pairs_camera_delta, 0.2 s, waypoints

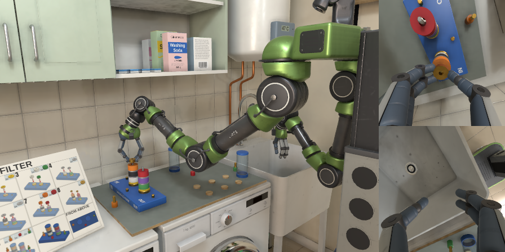R 476 145 1481, 3 98 21, 14 20 -97, 52, tips 0 -35 145, 12 34 147, -12 34 146. L -251 140 1223, 4 98 19, -98 8 -19, 19, tips 0 18 146, 12 -21 146, -12 -15 146. Base. Camera 546, -3 -98 -21

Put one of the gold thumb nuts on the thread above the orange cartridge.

R: position x=+0 y=+0 z=+0 grip=+1 thumb thumb_x=+0 thumb_y=+0 thumb_z=+0 index index_x=+0 index_y=+1 index_z=+0 middle middle_x=+0 middle_y=+0 middle_z=+0 | L: position x=+0 y=+4 z=+1 rotation rx=+0.1 ry=+5.9 rz=+1.2 grip=-15 thumb thumb_x=+0 thumb_y=-10 thumb_z=-3 index index_x=+0 index_y=+11 index_z=-3 middle middle_x=+0 middle_y=+6 middle_z=-2 | base forward=+0 left=+0 turn_left=+0.0
